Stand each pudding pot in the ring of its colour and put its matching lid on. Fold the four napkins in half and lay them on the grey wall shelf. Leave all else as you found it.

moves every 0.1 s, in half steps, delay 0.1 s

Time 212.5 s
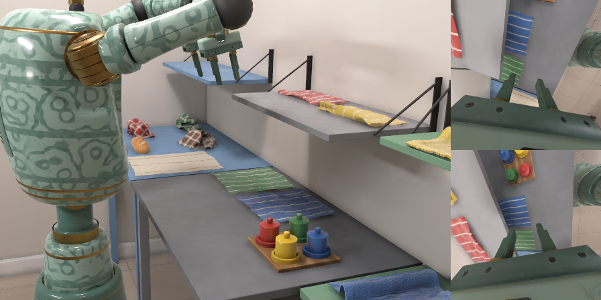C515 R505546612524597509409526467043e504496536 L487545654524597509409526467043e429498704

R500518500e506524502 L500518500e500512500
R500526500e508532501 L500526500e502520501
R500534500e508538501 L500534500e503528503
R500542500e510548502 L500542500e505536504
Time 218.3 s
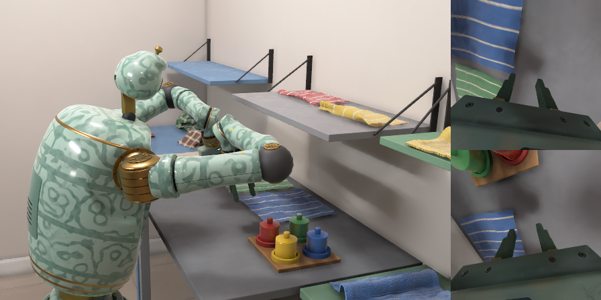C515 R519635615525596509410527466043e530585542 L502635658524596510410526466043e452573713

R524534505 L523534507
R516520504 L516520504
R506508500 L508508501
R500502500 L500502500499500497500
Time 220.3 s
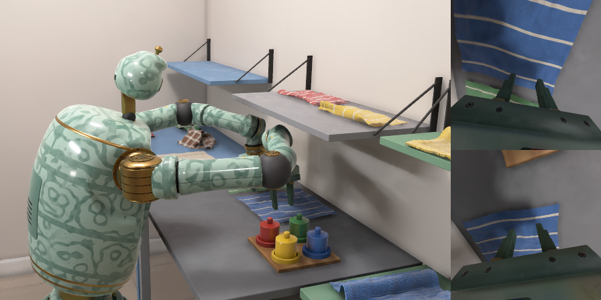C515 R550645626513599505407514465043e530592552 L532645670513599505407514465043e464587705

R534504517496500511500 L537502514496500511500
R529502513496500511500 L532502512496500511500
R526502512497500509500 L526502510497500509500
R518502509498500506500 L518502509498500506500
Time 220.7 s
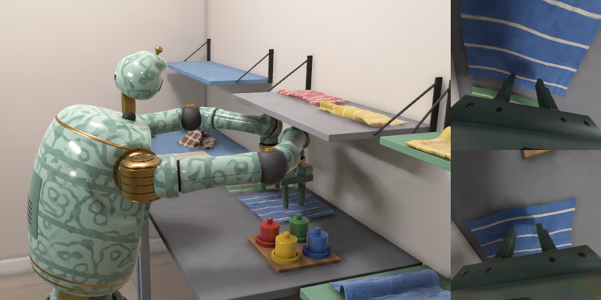C515 R558646630504600502406504465043e529592562 L540646674504600502406504465043e471589696

R511500504499500504500 L509502505499500504500
R506498502 L504498501
hold
hold
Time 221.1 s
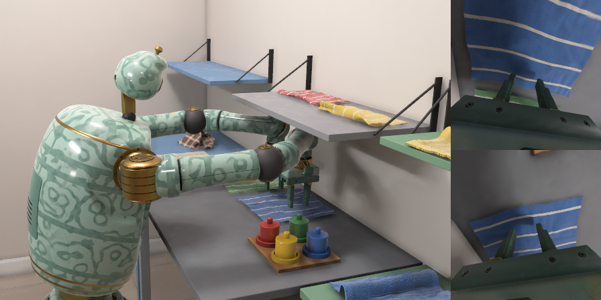C515 R561646631500600500406500465043e527592567 L543646675500600500406500465043e473591692

hold
R498500499 L498500499
R498502499 L500502500
R500506500 L500506500
R500510500 L498510499
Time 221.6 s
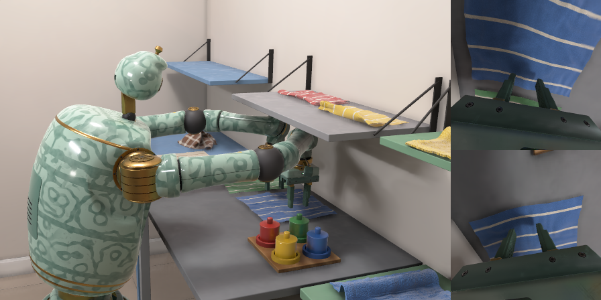C515 R561647631500600500406501465043e527592567 L543647675500600500406500465043e473591692

R500512500 L497512501
R500514500 L499512502
R500514500 L499514502
R500514500 L499514502
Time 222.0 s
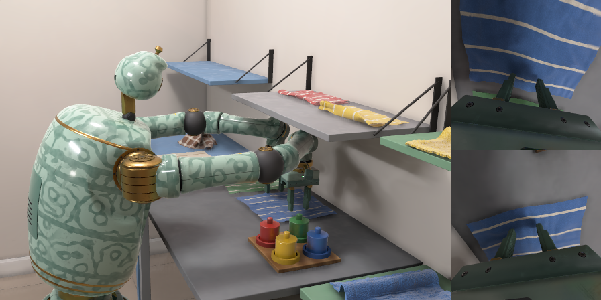C515 R561649631500600500406501465043e527593567 L543649675500600500406500465043e473592692

R502512501501500498500 L497512501
R500510500 L498510499
R500506500 L500506500
R500504500 L500504500
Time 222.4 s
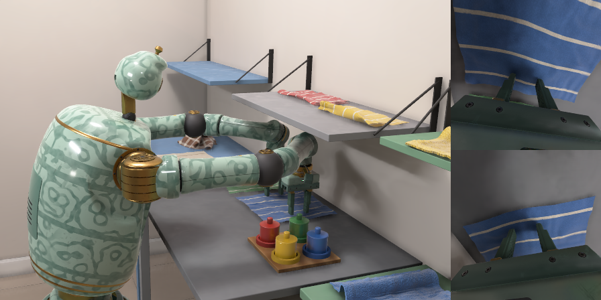C515 R561652632501600501406501465043e527595567 L543652676500600500406500465043e473594692

hold
hold
hold
L498500499
R498502499 L498502499
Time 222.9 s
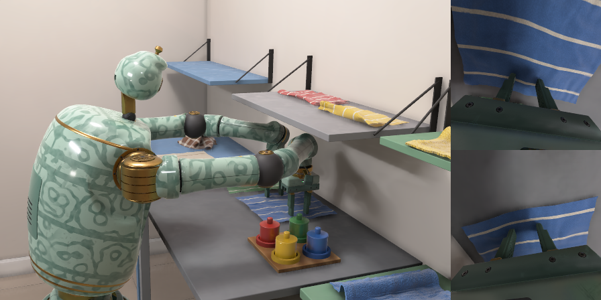C515 R562653632501600501406501465043e527596567 L543653676500600500406500465043e473594692

R498504499 L498504499
R498504499 L498504499
R500504500 L498504499
R500506500 L500506500
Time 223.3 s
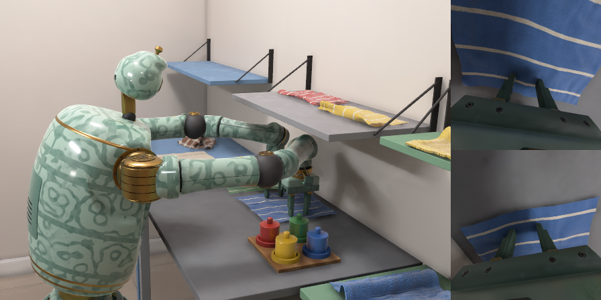C515 R562654632501600501406501465043e527596567 L543654676500600500406500465043e473595692

R498506499 L500506500
L500508500500498500497
R500506500 L500508500500498500496
hold
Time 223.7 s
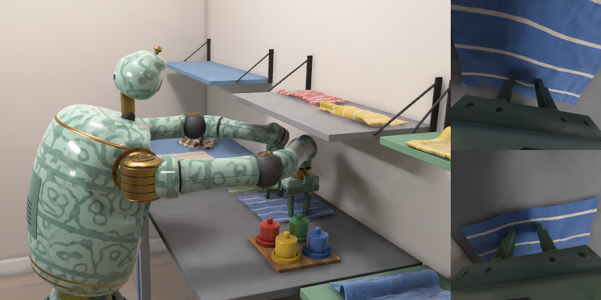C515 R562654632502600501406502465042e527596567 L543654676500600500407500464040e473595692

L500506500500500500503
hold
hold
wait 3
R500506500500500500492 L500506500500502500493
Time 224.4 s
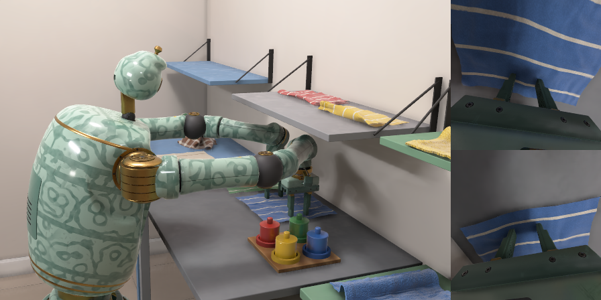C515 R562654632502600501406502465042e527596567 L543654676500600500407500464042e474595692

L500504500
R500506500500500500495 L500504500500500500494
L500506500
hold
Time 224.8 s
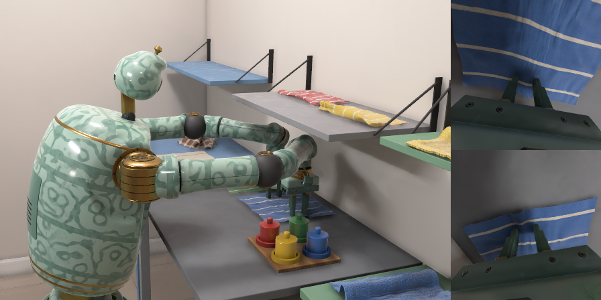C515 R561654632502600500406502465031e527596567 L543654676500600500407500464030e474595692

hold
R500506500500500500494 L500506500500500500495
hold
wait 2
R500506500500500500494 L500504500500500500494
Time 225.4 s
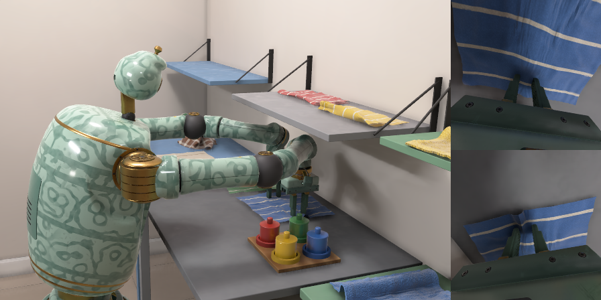C515 R561654632502600500406502465025e527596567 L543654676500600500407500464026e474595692

hold
L500506500
hold
R500504500500500500495 L500506500500500500494
hold
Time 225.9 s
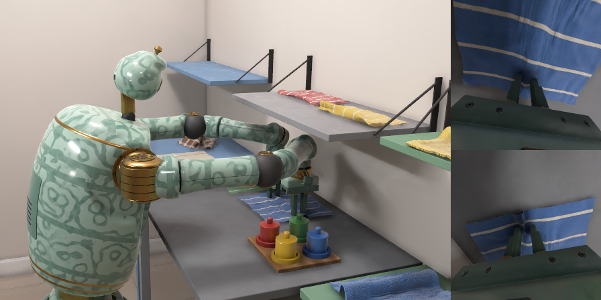C515 R561654632502600500406502465015e527596567 L543654676500600500407500464015e473595692

R500506500
hold
R501506498500500500494 L500506500500500500495
hold
hold
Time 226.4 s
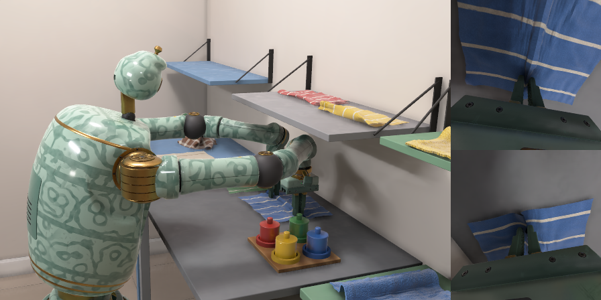C515 R561654632502600501407502464009e527596567 L543654676500600500407500464010e473595692

hold
R500506500499500502497 L500506500500500500497
hold
R500500500500500500505 L500500500500500500504
hold
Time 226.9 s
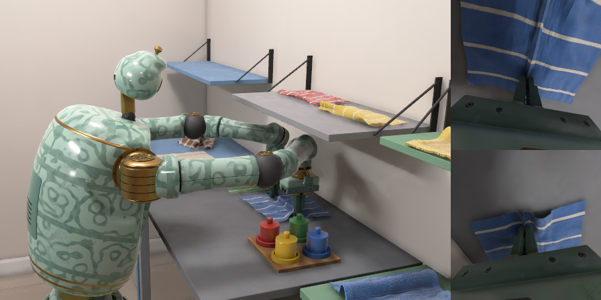C515 R561654632501600500407501464003e527596568 L543654676500600500407500464004e473595692

hold
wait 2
L500500500500500500497
R500502500 L500502500
R500504500 L500504500500500500506
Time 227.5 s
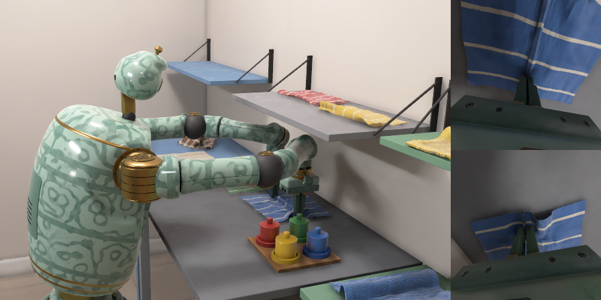C515 R562654632502600501407502464005e527596567 L543654676500600500407500464002e474595692

hold
R500506500500500500495 L498506499500500500495
hold
hold
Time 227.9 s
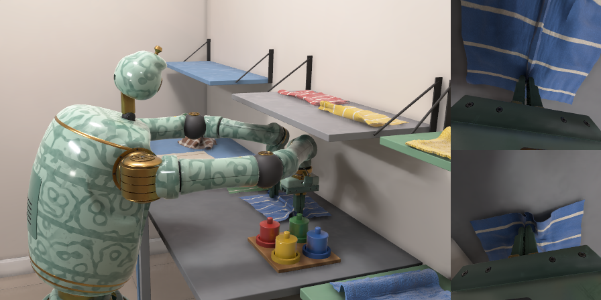C515 R562654632502600501407502464002e527596567 L543654676500600500407500464006e474595692

hold
hold
L500506500
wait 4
R500504500
hold
hold
hold
R500502500499500502500 L500504500
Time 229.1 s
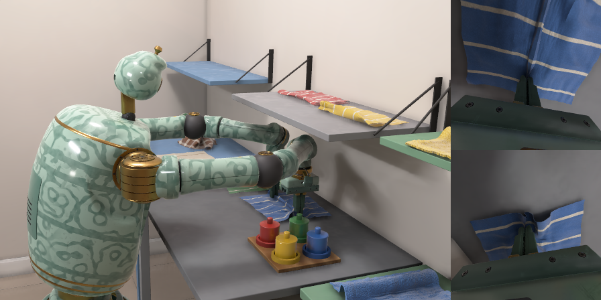C515 R562654632502600501407502464002e527596567 L543654676500600500407500464002e474595692

R500498500 L500500500
R500492500500500500500 L500494500501500498500
R498484499501498496500 L500486500502498494500
R498478499503498493500 L498478499503498491500
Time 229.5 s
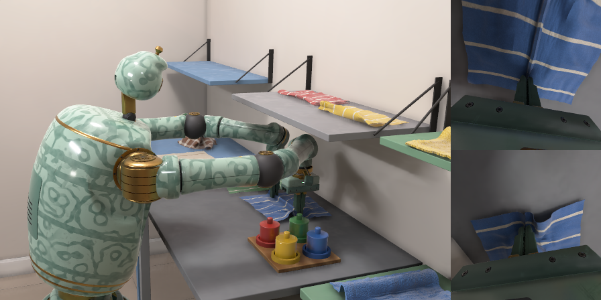C515 R562653632501600500407501464002e527596568 L543654676501600501407501464002e473595692

R498474499504500489500 L498474499504500489500
R498474499506500485500 L498472499506500485500
R498474499507500481500 L498472499507500481500
R498474499508500478500 L499474497508500478500
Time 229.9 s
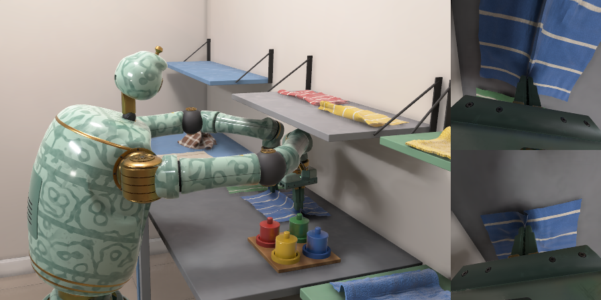C515 R562648632511599504408511464002e528593563 L543648675511599505408512464002e471592697

R497474497510502474500 L498474499509500476500
R497476497510502472500 L498476499510500474500
R496476499510500472500 L496476499510500472500
R496476499510500472500 L496474499510502472500
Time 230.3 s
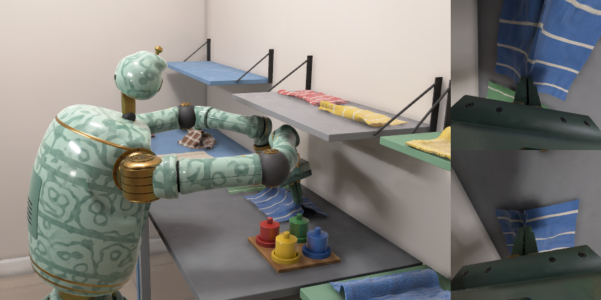C515 R561643632530595511412532466002e530591556 L543643675529595512412531465002e466589703

R496474499512500473500 L498474499510502472500
R496474499512502473500 L496476499510500472500
R494474498510502472500 L495474496510500472500
R491472495510500474500 L493470497510500474500
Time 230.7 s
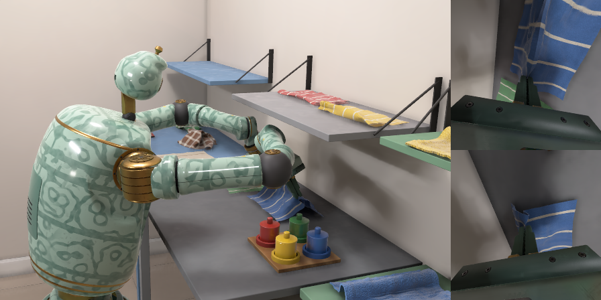C515 R560638632549585519420552470002e530590550 L542638675548586519420552469002e461587709

R488466493509500476500 L487464495509500476500
R484460492508502478500 L483460494508502478500
R476460489505502481500 L478460492508502479500e483478511
R470462484504502484500 L470460489506500485500
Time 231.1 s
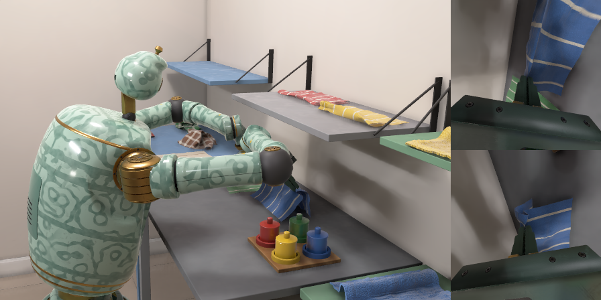C515 R557630630563574524431567474002e530587546 L540630674563574523431567474002e457585712

R462464482503502491500 L461466483503500493500
R455470479 L454472481
R445480475497500503500 L446480478500500504500
R438486473495500509500 L439486475498500510500
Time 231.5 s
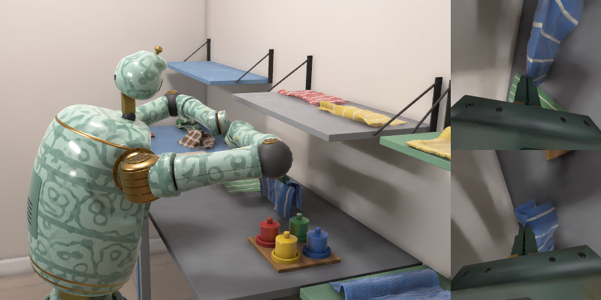C515 R548623627567570525434572476002e529582543 L531624670567570524434571476002e453580714

R436488470493502512500 L435488474496500511500
R435490469495502513500e493474495 L433488475495500513500
R436488472494500515500 L434488476496500516500
R438488471492500516500 L437488474496500518500
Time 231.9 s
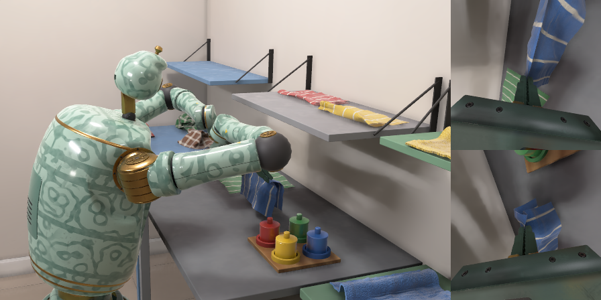C515 R535621621561576523429565474002e528577542 L517621664561576521429565474002e450573715

R442486472490500520500 L441486476493498523500
R443484475489500524500 L444484479492498527500
R444484473488502527500 L444484479491500529500
R448484474487502529500 L446484478491500529500
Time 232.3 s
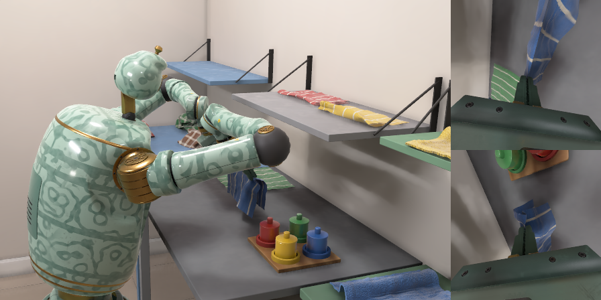C515 R522618616549585518420552470002e527573541 L505618659548586517420551470002e448566713

R453484478488500527500 L451484482492500527500
R460486481489500524500 L459486485493500525500
R471490485494500517500 L470488489495500519500
R481494489496500511500 L479494492498500512500
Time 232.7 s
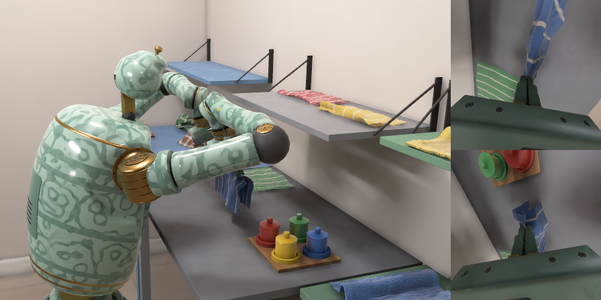C515 R513615612532594512412535468002e527572541 L496615655533594511412535468002e445560712

L490496498498500506500
R497498497
R499498497497502501500 L499500502
hold
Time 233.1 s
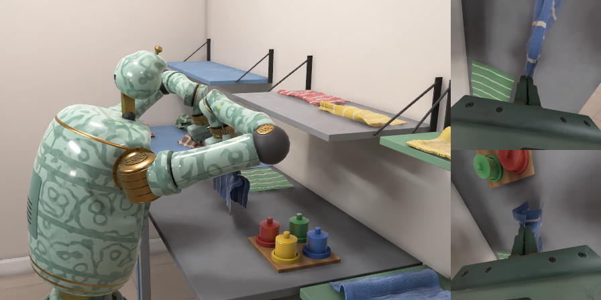C515 R511614611529595512411532467002e527572541 L494614654530595510411531468002e445559712

R501500498
hold
hold
hold
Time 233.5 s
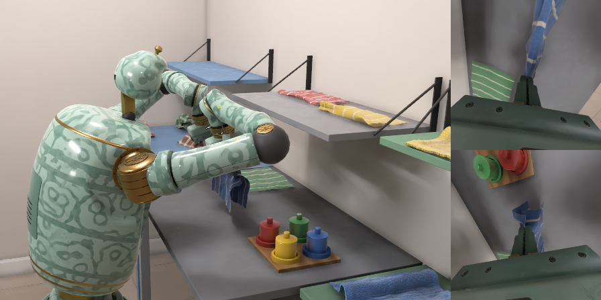C515 R511614611529595511411531468002e527572541 L494614654530595510411531468002e445559712

hold
hold
hold
hold
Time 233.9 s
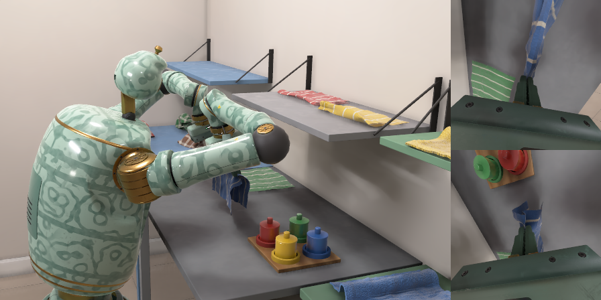C515 R511614611529595511411531468002e527572541 L494614654530595510411531468002e445559712

hold
hold
hold
hold
R499498497497500501500 L499498502503498503500
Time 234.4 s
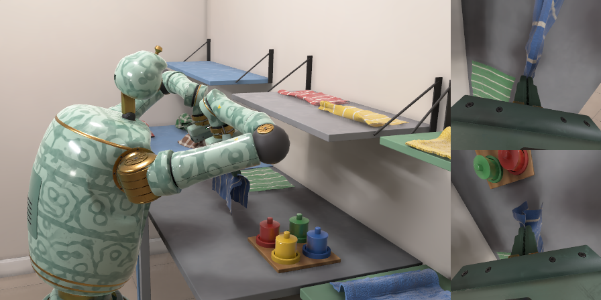C515 R511614611529595511411531468002e527572541 L494614654530595510411531468002e445559712

R499496497 L499496502
R500494500 L500492500
R499490502 L500490500
R499488502 L501488498
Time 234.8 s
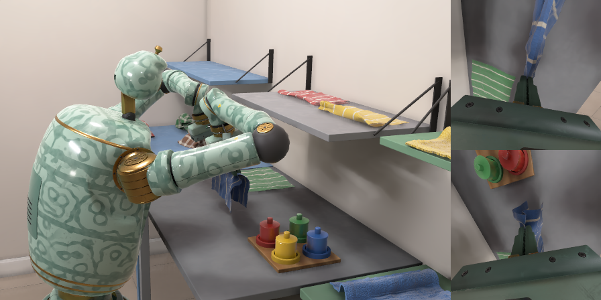C515 R511613611529595510411531467002e527572541 L494613654528595511411530467002e445558711

R499488502 L501488498
R499492502 L501490498
L501494498
R497498501
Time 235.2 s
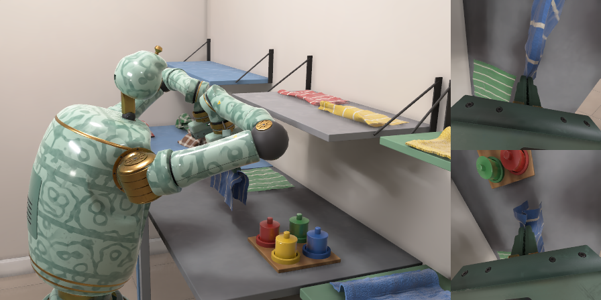C515 R511611611529595510410530467002e526570542 L494611654528595511411530467002e445557710

R498498499 L499498497
hold
hold
hold
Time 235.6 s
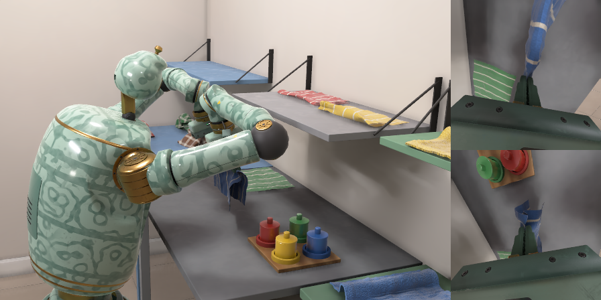C515 R511611611529595510410530467002e526570542 L494611653528595511411530467002e445557710

hold
hold
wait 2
R498494499 L498496499
R498488499e494486500 L498488499e495486496
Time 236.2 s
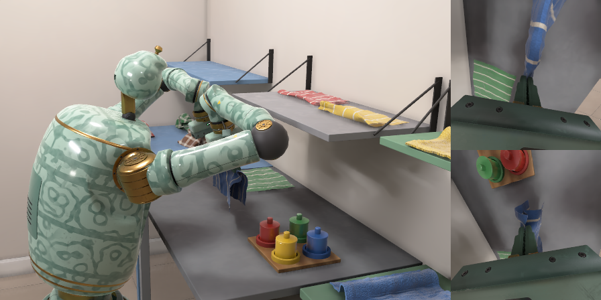C515 R511611611529595510410530467002e526570542 L494611653528595511411530467002e445557710

R496478499e491478497 L498478499501500498500e489474494
R496468499e489470496 L496468499e488468493
R496462499e485464494 L496462499e486464493
R498456499e483458494 L498456499e485458490
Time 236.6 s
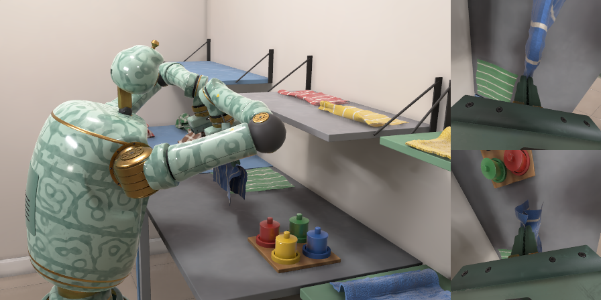C515 R511606611529595510411531467002e525566541 L494606653529595512411531467002e443552709

R496448499501500498500e482454496 L496448499e483454489
R498452499e484458496 L496452499e486458491
R498456499e485458494 L498454499e488458491
R498458499e483456494 L500456500501500498500e488458491
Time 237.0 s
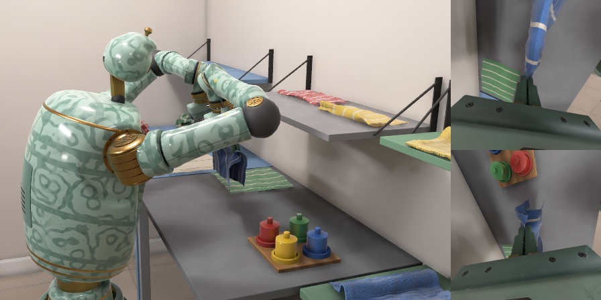C515 R510595611530595510411531468002e521556540 L494595653529595512411531467002e440543707

R500452500e483452494 L500452500e486454491
R499452502e482454496 L498452499e486454491
R497454501e484456496 L498454499e488458491
R498458499e485458494 L500458500e490460492
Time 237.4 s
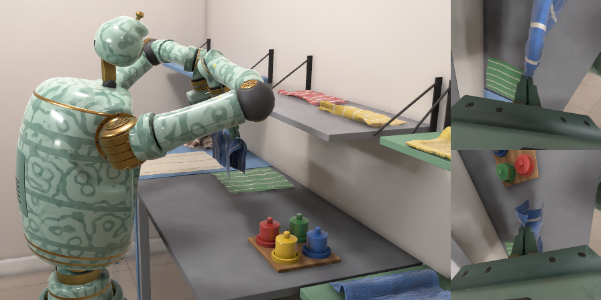C515 R510585611530595510411531468002e518547538 L494585653529595512411532467002e437533705

R498458499e485458494 L500458500e490460492
R500458500e487458495 L498458499e490460492
R500456500e486458497 L498456499e490460492
R500458500e486460497 L500458500e492462493
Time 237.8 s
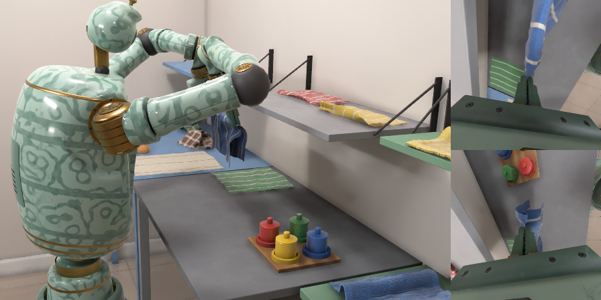C515 R510576611530595510411531468002e514537537 L494577653529595512411532467002e435524703

R498460499e488460498 L500460500e492462493
R498462499e488462498 L498462499e494462493
R498454499e488456498 L498456499e493458491
R500454500e488454498 L500454500e493458491
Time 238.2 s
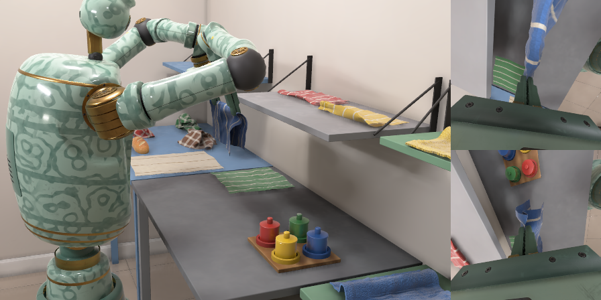C515 R510568611530595510411531467002e512529537 L494568653529595512411532467002e433516702

R500458500e488458498 L500458500e494460493
R500458500e490458498 L500458500e494460493
R500454500e488454498 L500454500e494456493
R498454499499500502500e490454498 L498454499e494458493
